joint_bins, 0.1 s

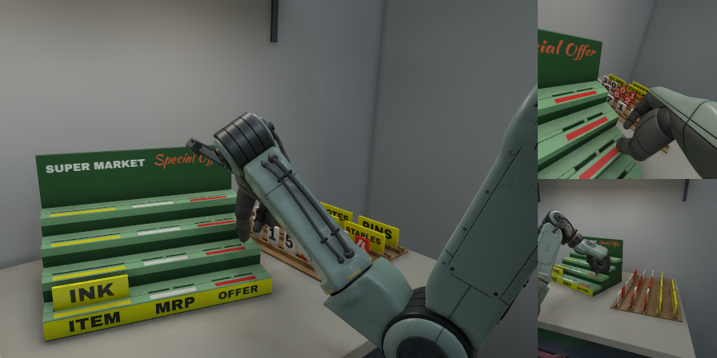R joints -37 12 121 -47 -108 74, 551 171 103, 33 10 -94, 55 -83 10, 10, tips 20 36 148, 21 77 150, 8 52 89, -13 48 80. Torso joints 633. Base. Camera -169 424 416, 90 -35 -27, -36 -93 3

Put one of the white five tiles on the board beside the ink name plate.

137 129 126 129 128 134 20 128 128 128 128 128 128 128 128 128 128 128 128 128 128 128 128
